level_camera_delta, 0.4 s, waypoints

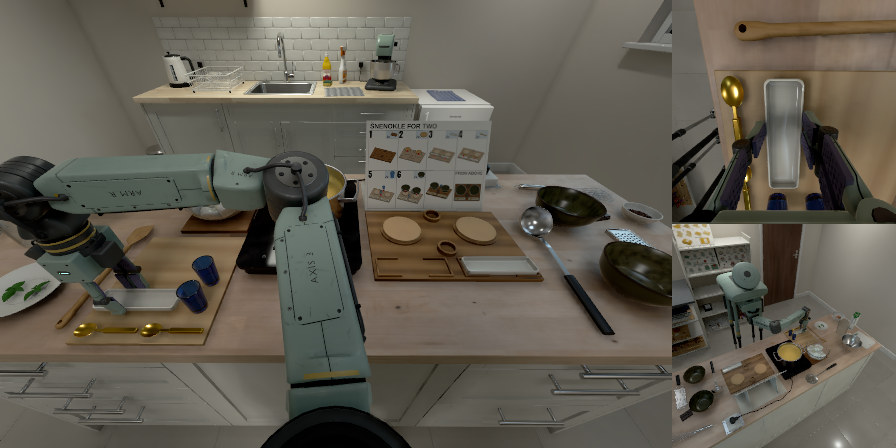R -419 421 283, 0 100 0, 0 0 100, 44. Base. Head 0 40. Camera 458, 0 64 76, 100 0 0

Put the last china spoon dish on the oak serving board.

R504452501500500500490 B500500500
